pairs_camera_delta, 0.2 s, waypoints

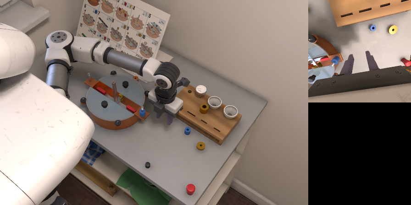R 36 54 1243, -1 61 80, 80 49 -36, 37. Base. Camera 1949, 1 -61 -80

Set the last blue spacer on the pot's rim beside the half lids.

position x=+80 y=+24 z=+39 rotation rx=-0.1 ry=+0.2 rz=-0.2 | base forward=+0 left=+0 turn_left=+0.0
